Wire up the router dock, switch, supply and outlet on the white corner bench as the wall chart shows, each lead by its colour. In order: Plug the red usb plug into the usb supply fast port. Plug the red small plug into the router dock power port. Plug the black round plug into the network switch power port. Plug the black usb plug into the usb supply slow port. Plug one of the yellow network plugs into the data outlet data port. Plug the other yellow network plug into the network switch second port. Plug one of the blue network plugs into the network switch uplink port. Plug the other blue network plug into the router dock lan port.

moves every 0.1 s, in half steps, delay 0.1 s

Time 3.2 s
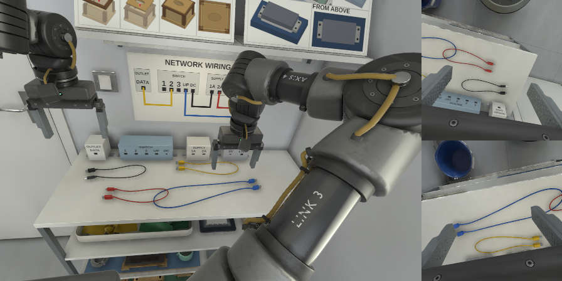C535 R527600361500600500401500484110e558521307 L427575349500600500401500484110e389502285

hold
B505500498
B518500493
B533500487
B542499484
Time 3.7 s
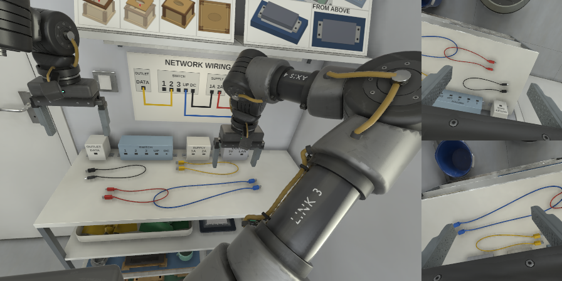C535 R528600363500600501401500485110e558521309 L428574352500600501401500485110e389502289

B540499485
B530500490
B514500496
hold
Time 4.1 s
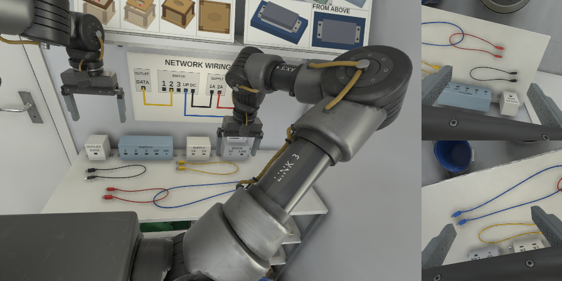C535 R530601378500600499401500489110e559521321 L430576371500600499401500489110e389502308

hold
hold
hold
hold
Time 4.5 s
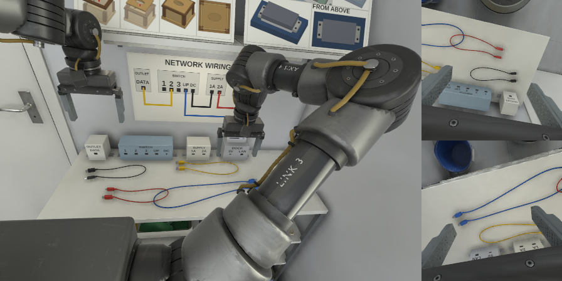C535 R530600375500600500401500489110e559521320 L430575369500600500401500489110e389502307

hold
hold
hold
hold
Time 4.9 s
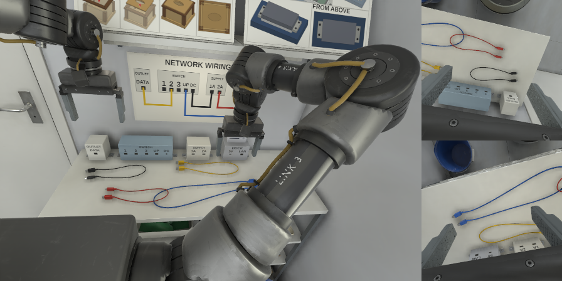C535 R530600376500600500401500489110e559521320 L430575369500600500401500489110e389502308

hold
R500498500 L500498500
R498488499e500490500 L500488497e500490500
R498472499e500474500 L500472497e500472500
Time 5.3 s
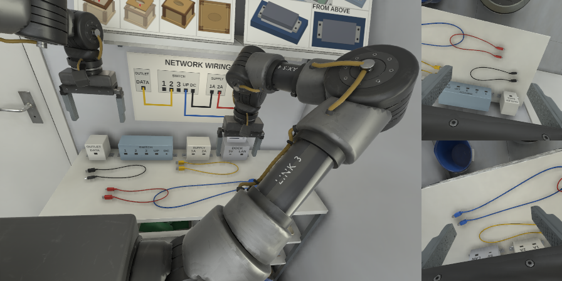C535 R530600376500600500401500489110e559521320 L430575369500600500401500489110e389502307

R500456500e500458500 L500456500e500458500
R500448500e498450499 L499448502e501452498
R500446500e497450498 L500448500e501452498
R500454500e500454500 L498454499e500454500
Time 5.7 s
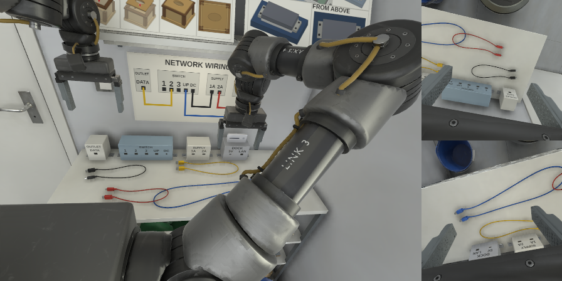C535 R530591376500600500401500489110e558514320 L430566369500600500401500489110e389495307

R500468500e503464502 L498468499e498460503
hold
hold
hold
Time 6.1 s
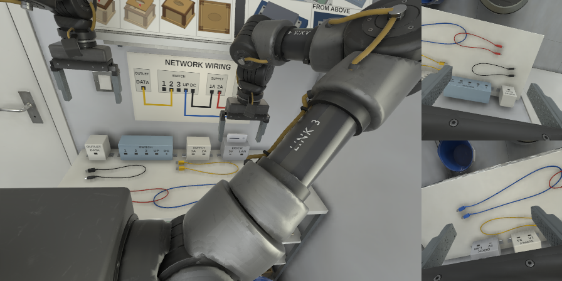C535 R530586376500600500401500489110e559507320 L430561369500600500401500489110e389488308

hold
hold
hold
R501500498 L500500500
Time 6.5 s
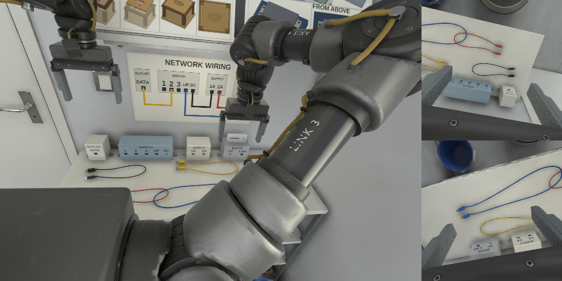C535 R530586376500600500401500489110e559507320 L430561369500600500401500489110e389488307

R506500499
R514498498502498501500
R524498497505496503500
R533498494508494503500e525504469
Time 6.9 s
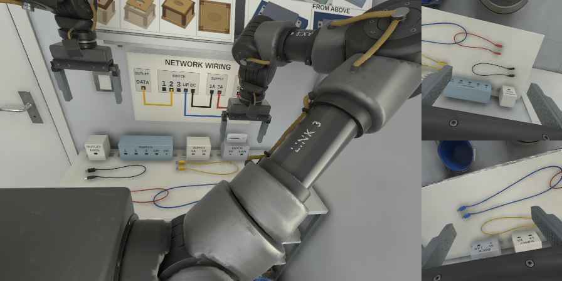C535 R532586376500600501401500488110e559508319 L430561369500600500401500489110e389488308

R543500491508494503500e527506463
R549502491509492504500e531510456
R553506488510490507500e539518452
R558510485511488508500e546522447
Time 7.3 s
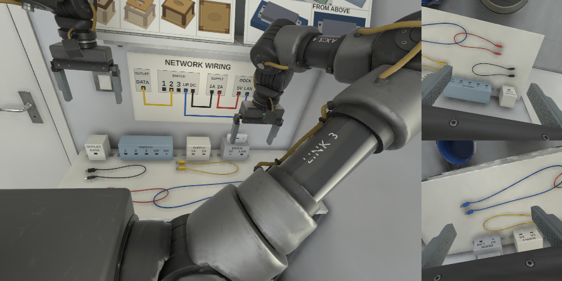C535 R541587374496600507402497483110e565509313 L430561369500600500401500489110e389488308

R559516483513486507500e548528443
R558522480514484508500e551538443
R553530481515480510500e552548441
R547540482516478512500e552556444
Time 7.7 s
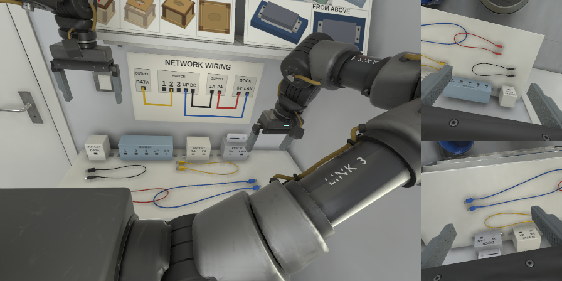C535 R552590371489598515404493472110e575515302 L430561369500600500401500489110e389488308

R540550482517474510500e551566446
R529558487519470511500e549576452
R516564492521466512500e547586462
R500570497523464512500e542590469
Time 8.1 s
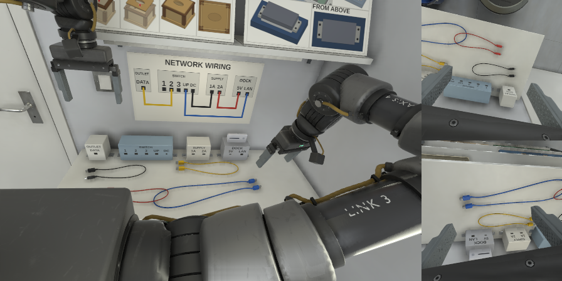C535 R559600368477595523412490454110e585528291 L430561369500600500401500489110e389488308

R482576504525460510500e538598481
R462578512527456510500e532602493
R443574521527452510500e526600509
R426570528530448509500e518598523
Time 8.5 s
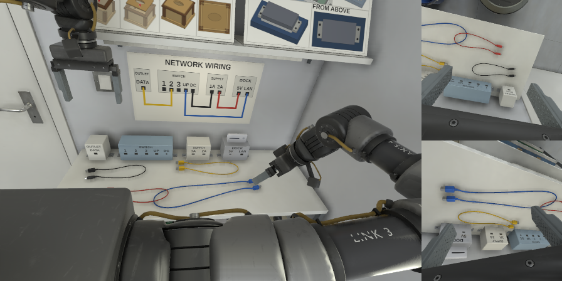C535 R553617370460586531433496426110e594552287 L430561369500600500401500489110e389488308

R412562533533446506500e509598539
R397554537536442504500e504592552
R383544539539440501500e493580564
R376534536540440499500e486566574 Le500498500
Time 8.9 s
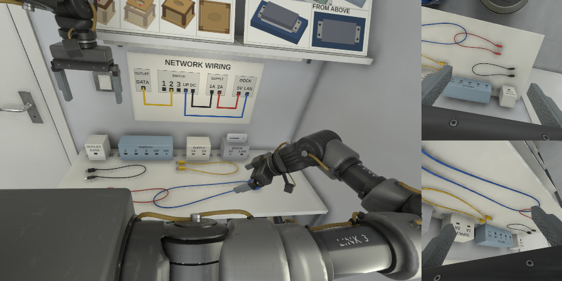C535 R536627376446578532462511408110e595567293 L430561369500600500401500489110e389488307

R372524534541440498500e481554578
R369512532543438494500e474540585
R373506527543440491500e469522588
R377500520543442489500e464508588
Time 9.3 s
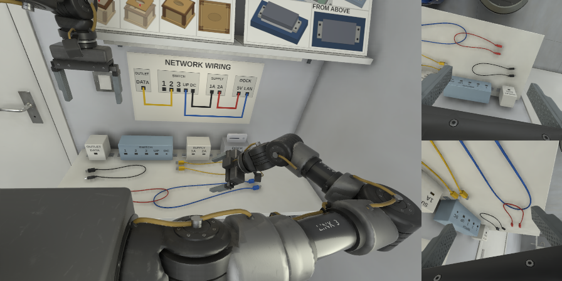C535 R511632383435571528503538408110e591578309 L430561369500600500401500489110e389488307

R385496513544442487500e462494584
R394492510545442485500e459486581
R407492507543446484500e458476576
R417490502540450482500e456470572
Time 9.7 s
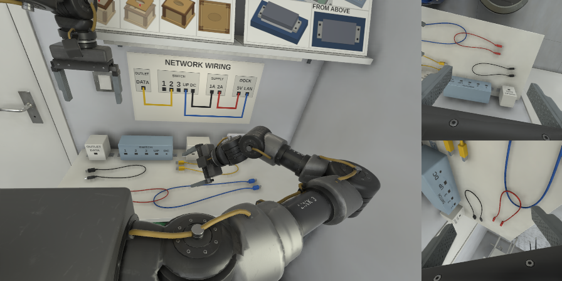C535 R486631386432570522544563436110e581577330 L430561369500600500401500489110e389488307

R428490500537454482500e457462563
R438490500537456482500e460454555
R451492499534460483500e463452545
R461492499533462482500e465452539
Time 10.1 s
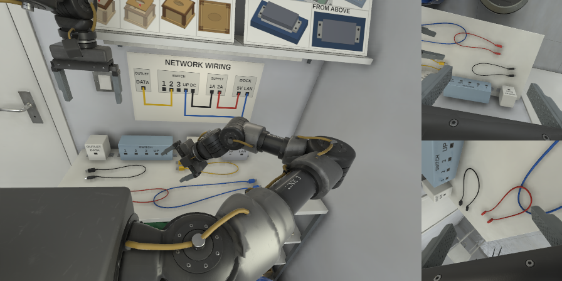C535 R475629386434573519565568466110e575571340 L430561369500600500401500489110e389488308

R470494501528468481500e466454534
R477494501524472483500e467456528
R483496503520476485500e472458522
R489496502518480488500e477466515
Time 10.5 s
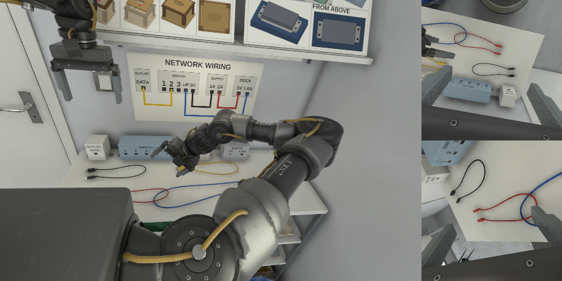C535 R469628386439577520577563494110e568562347 L430561369500600500401500489110e389488307

R492496501514484490500e482474512
R494498501510488493500
R497498500506492495500
hold
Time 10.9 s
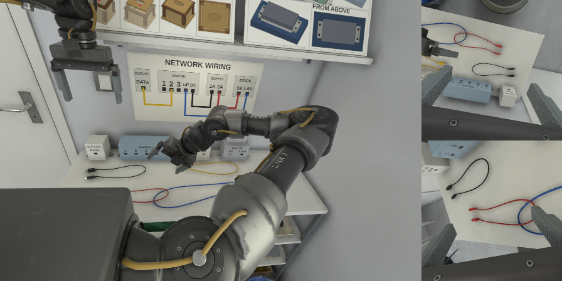C535 R468628386442579520581558508110e564556349 L430561369500600500401500489110e389488307

hold
L500502500500496500460
L500516500498474499460
L500536500498448499460
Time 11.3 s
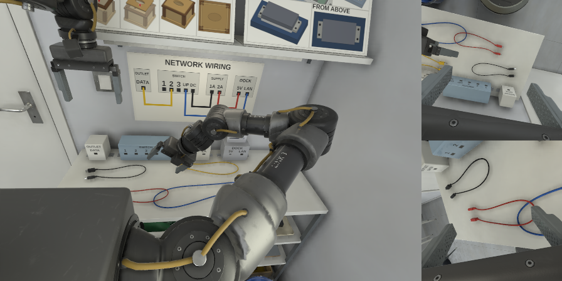C535 R468627386442579520581558509110e564556349 L430561369500600500401500486110e389488308

L497552500496424499500
L497562500494412498500
L499564502495406497500
L499566502496404495460
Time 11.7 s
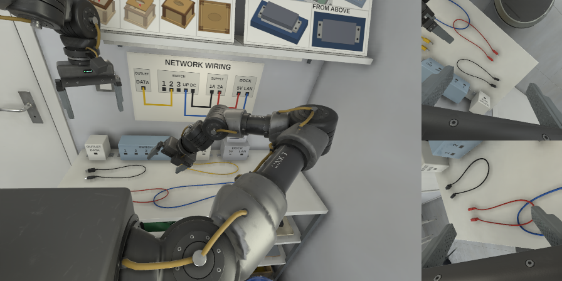C535 R468627386442579520581558509110e564556349 L430572369502600497421500439099e385491315

L499564502498404496460
L499564504498404496460
L499566504499402494464
L499566504499404494500
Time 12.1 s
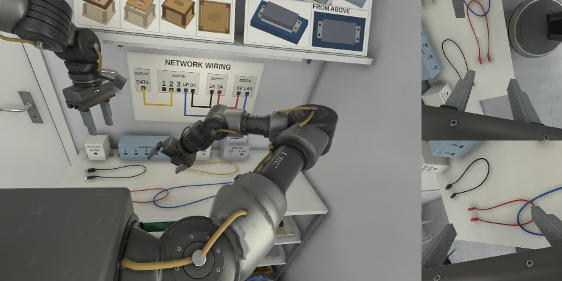C535 R468627386442579520581558509110e564556349 L430585370506600498476500403042e377498326

L499564504499404494500
L498564503502402494500
L498564503503404495500
L498564503503404495500e493540534
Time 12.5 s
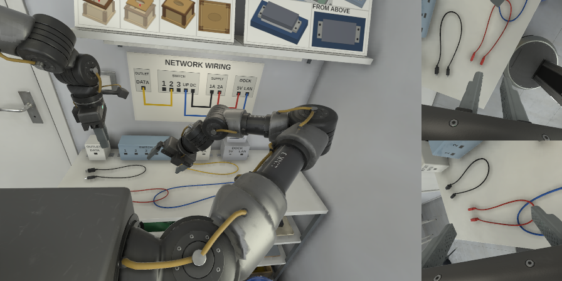C535 R468627386442579520581558509110e564556349 L430598371510599504541500409027e370507336

L498564506503402495500e503538530
L497566505504402498500
L497564505504404498500
L495566504504402498500
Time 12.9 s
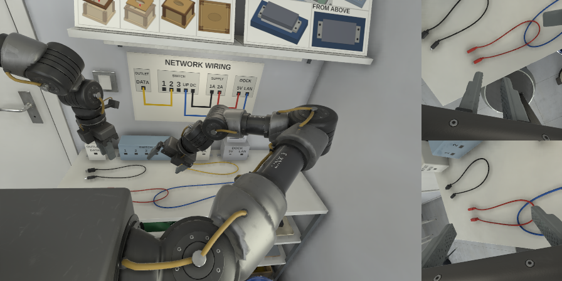C535 R468627386442579520581558509110e564556349 L429611372506599512588500453027e370516342

L495566504506402499500
L492564504507404500500e541544525
L493564503506404502500e545544523
L493564503506404502500e545550523
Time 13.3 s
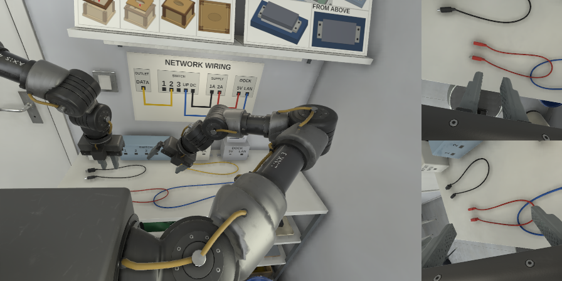C535 R468627386442579520581557509110e564556349 L428624373497598517598500518027e376525348

L493564503505402503500e547558524
L493564500505402503500e544562521
L494564498505404503500e540564519
L492566497504404505500e537568517
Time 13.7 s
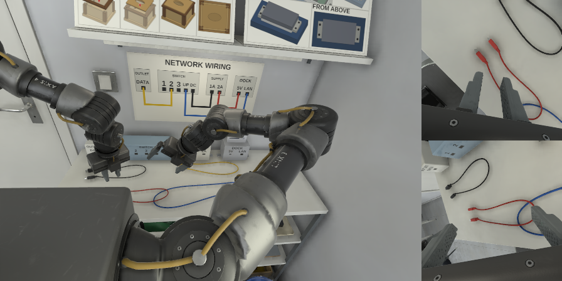C535 R468627386442579520581558509110e564556349 L426637373484598514566500575027e385536353

L492564497501404506500e538564512
L495564497501406506500e537554507
L497552498502422504500e528546505
L498536499502442504500
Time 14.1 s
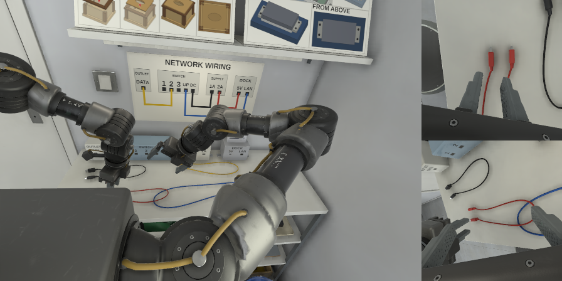C535 R468627386442579520581558509110e564556349 L425649373475597501507500600027e392549355

L498520499500468503500
L498508499500488500500
hold
hold
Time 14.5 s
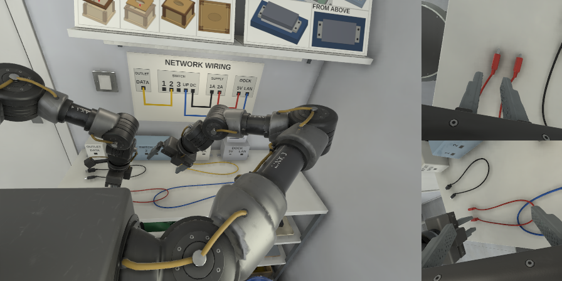C535 R468627386442579520581558509110e564556349 L425653373474597497487500599027e394554356

hold
L502526504502502487500
L504552505503502475500
L500554503501500478500
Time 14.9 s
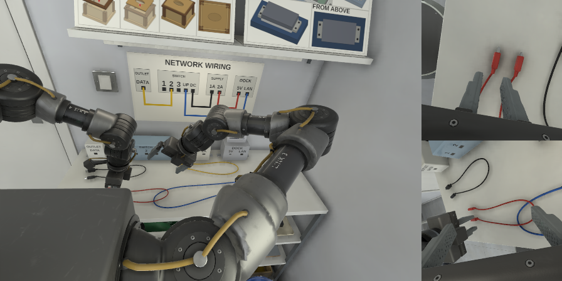C535 R468627386442579520581558509110e564556349 L426656373479598498488500599027e392555357

L499538502
L500518500
hold
hold
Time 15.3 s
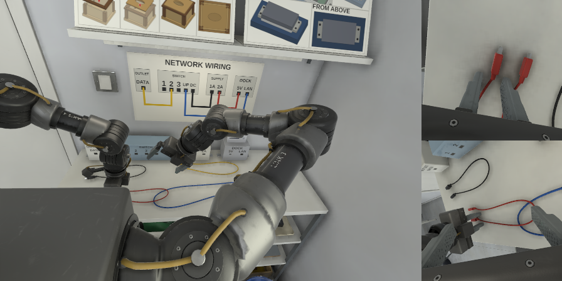C535 R468627386442579520581558509110e564556349 L425663373486599498488501599027e386561359

L500500500501500498500
hold
hold
L500498500500500500473
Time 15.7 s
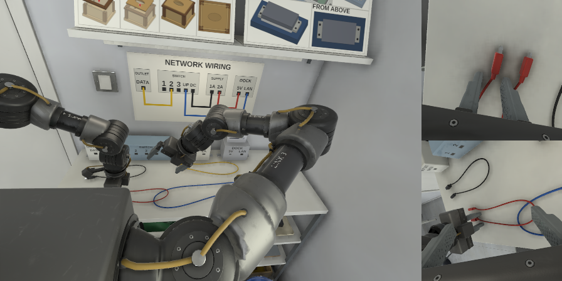C535 R468627386442579520581557509110e564556349 L426663373487599498488500599027e386561359

hold
hold
hold
hold
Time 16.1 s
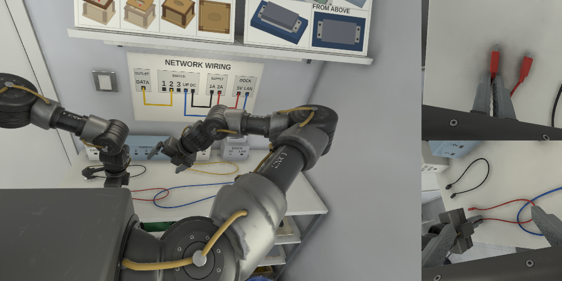C535 R468627386442579520581558509110e564556349 L426663373487599498488500599006e385561359

hold
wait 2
R496500502503500500460 L500480500
R495500504504502501460 L503458502503506500500
R494502505503502502460 L516444509514526500500
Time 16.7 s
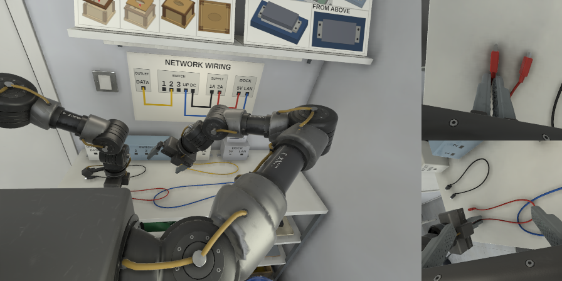C535 R468627387442579521581557510110e564556349 L426662373487599498488500599005e385561359

R495502507503504502460 L530446517527548500500e520436485
R495502507505504503460 L544454521537562497500
R495502507505504503460 L550466523540568492500
R494502508506504502500 L553472523539570486500
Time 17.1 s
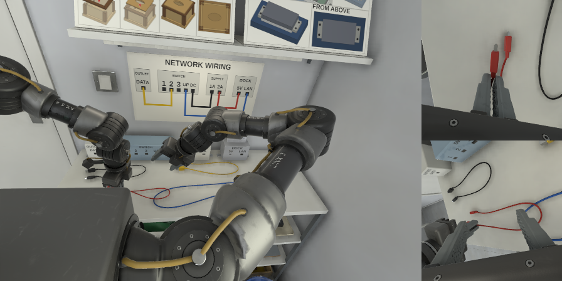C535 R467628388441577524581558509070e564557350 L431651376489598517515485598005e388550356

R491502509504504501500 L553472523537570482500
R490502507503502502500 L554472521534570477500
R493502507505502503500 L557472516531570473500e424506510
R494502508505504503500 L559470513529572469500e406522511
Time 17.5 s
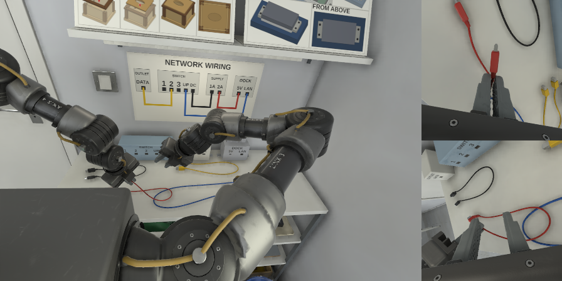C535 R465628389441576528580559509031e563558350 L442646381514590541554458573005e383546356

R494502508506504502500 L559470510526572464500e391540511
R493504507504504501500 L557468509521572461500
R493502507503504502500 L553468508518568461500
R494502505503502502500 L544472507513558465500
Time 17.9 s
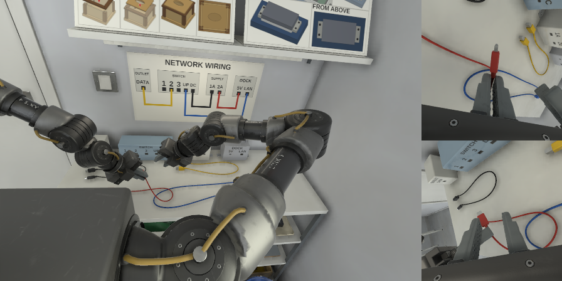C535 R464629391440574532579560510031e563560351 L454640383553575539569435533005e364552358

R498502503503502502500 L535478503507544473500
L520486502503524485500
L507494500502510494500
R500498500
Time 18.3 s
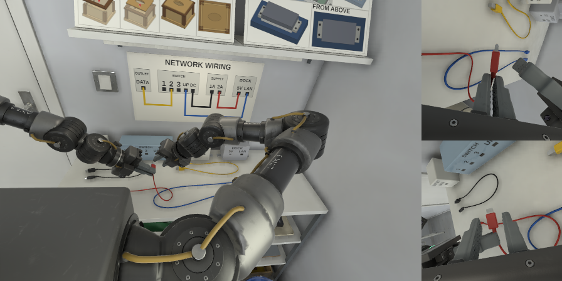C535 R463629392440572534579561509031e563561351 L460636384575562524562422508005e354561358

hold
hold
R488510499495492494500e476488517
R478522496490486490500e463482528
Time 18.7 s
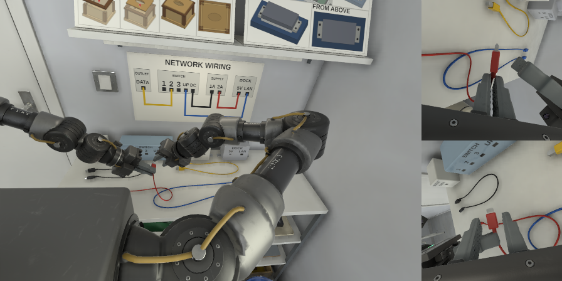C535 R463629392440572534579561510031e563561351 L460635384576561523562421507005e354562358

R475526497490486490500e459490530
R478522496492490494500
R486518495
R492514497
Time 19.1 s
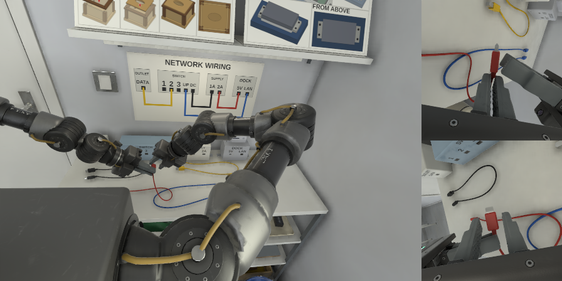C535 R459634391441577524581557513031e556559356 L460636384576561523562421507005e354562358

R495508497 L501500498
hold
hold
hold
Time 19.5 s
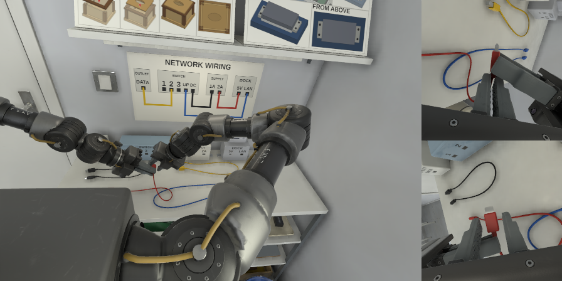C535 R458635391441577524581557513031e555560357 L461636384575561523562422507005e354562358

hold
R500500500501500498469
R500500500
hold
